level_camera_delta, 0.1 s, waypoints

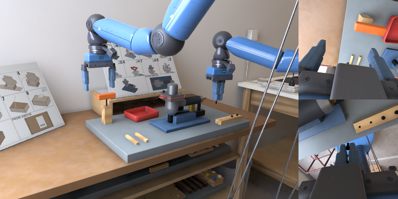R 283 266 1022, 0 100 -1, 93 0 37, 8. L -185 217 968, 1 100 0, 84 -1 55, 94. Base. Camera 419, 1 27 96, 100 -2 0

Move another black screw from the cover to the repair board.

R547544529500482500492 L500500500500500501500 B500500500
